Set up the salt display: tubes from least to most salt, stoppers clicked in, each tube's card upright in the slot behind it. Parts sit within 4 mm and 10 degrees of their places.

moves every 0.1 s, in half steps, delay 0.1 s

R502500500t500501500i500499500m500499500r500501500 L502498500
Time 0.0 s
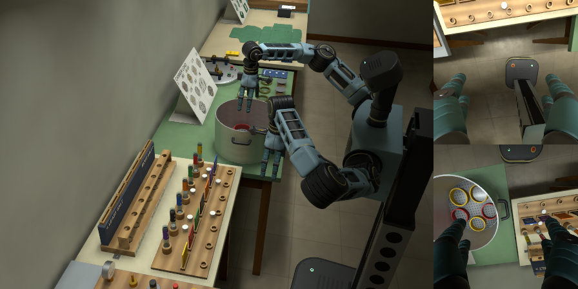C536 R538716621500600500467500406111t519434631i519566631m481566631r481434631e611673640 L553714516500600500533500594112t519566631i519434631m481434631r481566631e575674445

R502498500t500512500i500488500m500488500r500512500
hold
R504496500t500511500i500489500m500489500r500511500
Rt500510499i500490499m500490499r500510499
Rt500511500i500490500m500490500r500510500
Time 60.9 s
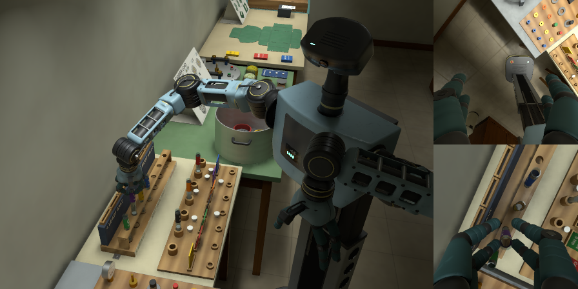C536 R431747518492596528597501526015t519484631i519516631m481516631r481484631e482671559 L553666394500600500440500580112t519566631i519434631m481434631r481566631e626626373

R503524490
R503532494
R504542496
R502542500
R502538502r500503500
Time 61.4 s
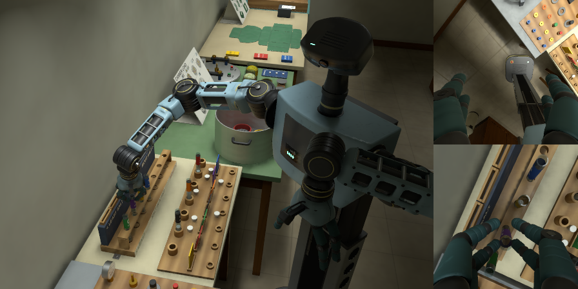C536 R431755516492596528597501526015t519484631i519516631m481516631r481484631e481674555 L553667394500600500440500580112t519566631i519434631m481434631r481566631e626626373

R502530502
R502524502
R502516500
Rt500494500i500505500m500503499r500497499
R502500500t500491500i500509500m500509499r500491499
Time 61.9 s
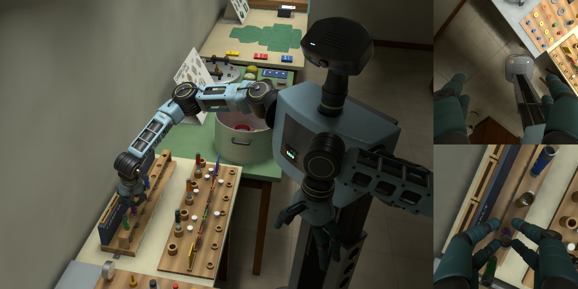C536 R431760516492596528597501526017t519483631i519517631m481516631r481484632e481676554 L553666394500600500440500580112t519566631i519434631m481434631r481566631e626626373

R502494500m500510499r500489499
R502476500t500495500m500507500r500492500
R504456504m500503501r500497500
R514438517500504500500
R526432531498510500500
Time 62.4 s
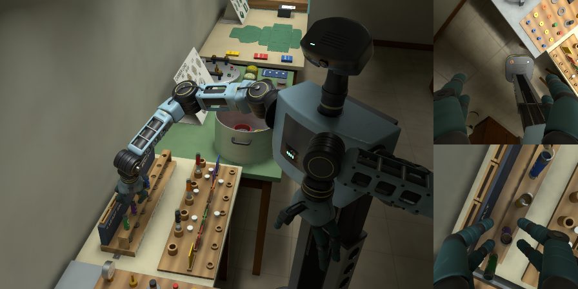C536 R431756516491596528597501526033t519475631i519525631m481525631r481475631e481675555 L553667393500600500440500580112t519566631i519434631m481434631r481566631e626626373

R542446556494520503500
R557468576490532503500t500501500i500499500
R571488595490540501500t500504499i500493498m500494499r500505499
R576494604488542501500t500503500i500498500m500497500r500503500
R580496608488544501500t500503499i500494499m500495499r500505499
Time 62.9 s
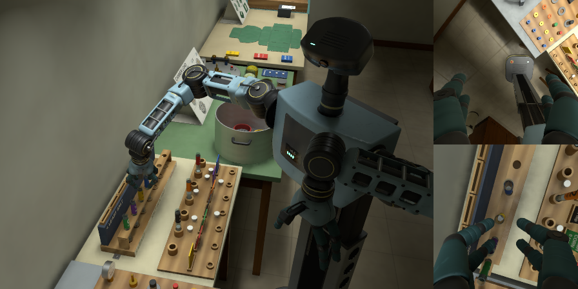C536 R441748530494597525600504508029t519477631i519522631m481523631r481477631e488667569 L554666394500600500440500580112t519566631i519434631m481434631r481566631e626626373

R582496610488544501500t500500501i500501500m500501500r500500501
R582498610488544501500t500499500m500501500
R582498610488544501500
R582496610488544501500e594436548
R582496610488544501500
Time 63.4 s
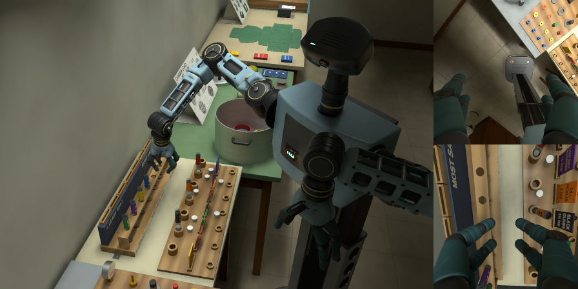C536 R460747555499599516596505473029t519477631i519522631m481522631r481477631e509650586 L553666394500600500440500580112t519566631i519434631m481434631r481566631e626626373

R582496610488542501500
R582498610488542503500
R582496610488542503500e590454514
R582496608488544503500e590462510
R578496604488544501500e585472507
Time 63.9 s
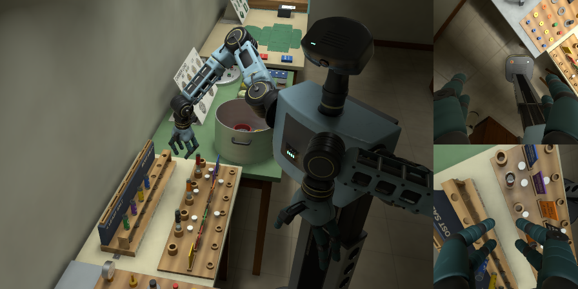C536 R477747577500600507583504444029t519477631i519522631m481522631r481477631e529639591 L553666394500600500440500580112t519566631i519434631m481434631r481566631e625626372

R575502599488542501500e575482504
R563516584490534501500e553498504
R551534567494526501500e529510505
R533548543e501520506
R519552524e483526506
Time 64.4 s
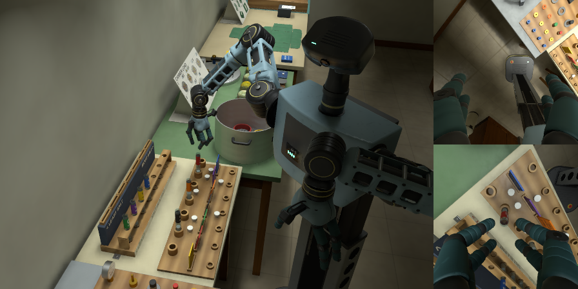C536 R489750593500600500568500427029t519477631i519522631m481522631r481477631e539638592 L554666394500600500440500580112t519566631i519434631m481434631r481566631e626626372

R507538509e482518504
hold
R502506500
hold
hold
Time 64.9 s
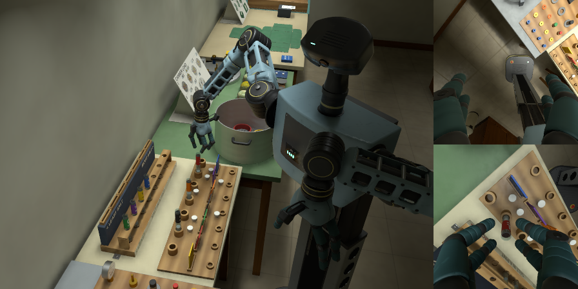C536 R490757595500600500567500426029t519477631i519522631m481522631r481477631e537641592 L553666394500600500440500580112t519566631i519434631m481434631r481566631e626626373

hold
R502516500
R502532500500502502500
R502544500
R500546500
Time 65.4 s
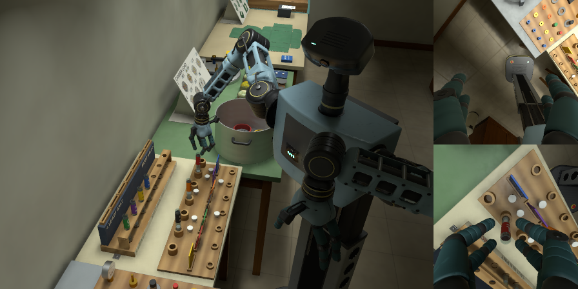C536 R490760595500600500567500426029t519477631i519522631m481522631r481477631e535642593 L554666394500600500440500580112t519566631i519434631m481434631r481566631e626626373

R500536500500500500500
R502524500t500504500i500496500m500496500r500506499
hold
R502504500t500504500m500496500
Rt500504500i500496500m500496500r500504500
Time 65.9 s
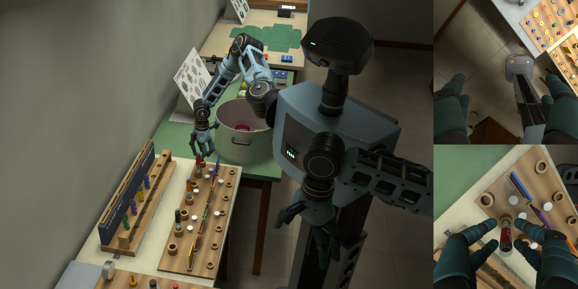C536 R490766595500600500567500425023t519480631i519519631m481520631r481482631e531646593 L553666394500600500440500580112t519566631i519434631m481434631r481566631e626626373

R502498500t500502499m500497499r500503499
R502480500t500505499i500492498m500492498r500508498e518494502
R502460500t500507498i500489496m500488496r500512496
R500436498t500506498i500490496m500488496r500512496
R497422494
R478410484
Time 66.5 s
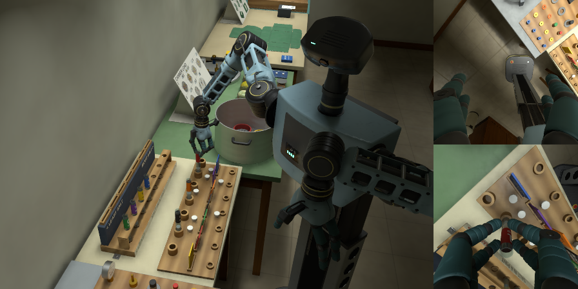C536 R490759595500600500567500425002t519489629i519508627m481516630r481485630e536642592 L553666394500600500440500580112t519566631i519434631m481434631r481566631e625626372

R455406473t500495503i500509504m500499501r500499501e521468492
R427422458t500495503e491488495
R406444446498498500500i500508504e462508498
R393464437e437520499
R388474434m500497500e425526496
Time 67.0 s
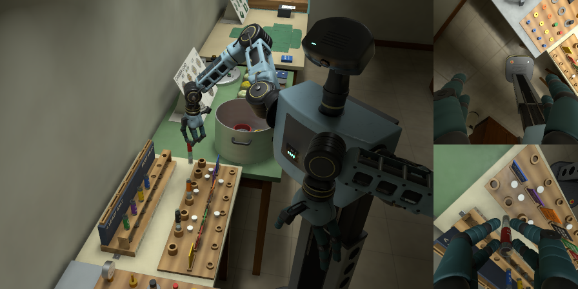C536 R479744589500600501567500426013t519485631i519514631m481517632r481483632e536638591 L554666394500600500440500580112t519566631i519434631m481434631r481566631e626626373

R386476434500498500500r500502500e421534492
R388478434m500497499e420538488
R392486435500498502500
R401498440500498502500r500503499
R429520457
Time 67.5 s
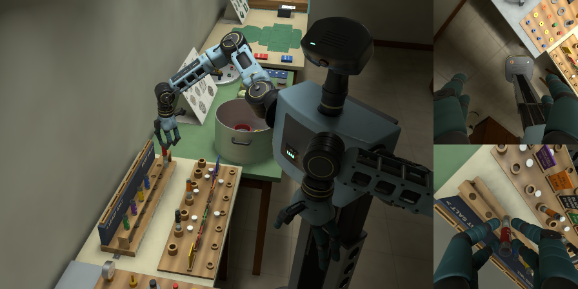C536 R453740574501600500568500427014t519485631i519515631m481516632r481483632e515647589 L553666394500600500440500580112t519566631i519434631m481434631r481566631e626626372

R461536476m500497499
R487534491r500504499
R500522498m500497498r500504498
R504510500
Rr500504498
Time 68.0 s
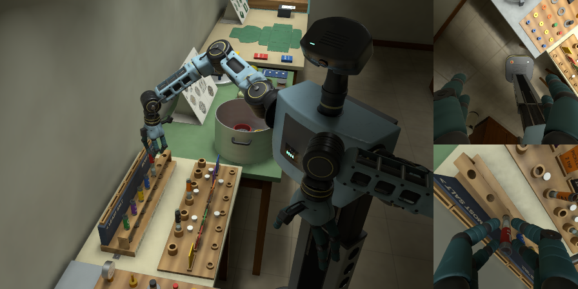C536 R445745570501600500568500427014t519485631i519515631m481516632r481483632e509651586 L553666394500600500440500580112t519566631i519434631m481434631r481566631e626626372

Rm500496499
Rm500496499
Rr500504499
hold
Rm500495499
